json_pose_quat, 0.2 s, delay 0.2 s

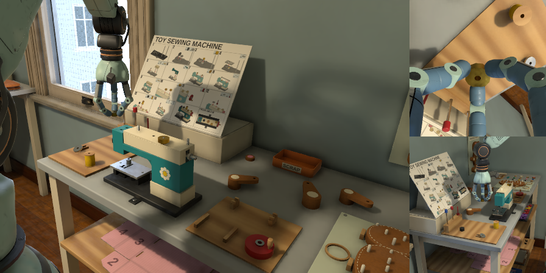R 448 294 152, -1 2 -100, -32 95 2, 19, tips 0 -17 146, 15 8 145, -16 9 146. Base. Camera -125 -429 435, 76 53 -37, 58 -81 5
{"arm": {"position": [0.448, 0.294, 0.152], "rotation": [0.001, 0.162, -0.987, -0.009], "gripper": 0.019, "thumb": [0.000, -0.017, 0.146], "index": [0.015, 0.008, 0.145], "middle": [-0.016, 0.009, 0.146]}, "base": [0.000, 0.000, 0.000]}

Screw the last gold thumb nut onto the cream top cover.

{"arm": {"position": [0.434, 0.198, 0.178], "rotation": [0.005, 0.288, -0.957, -0.008], "gripper": 0.004, "thumb": [0.000, 0.002, 0.136], "index": [-0.008, -0.004, 0.131], "middle": [0.008, -0.005, 0.130]}}
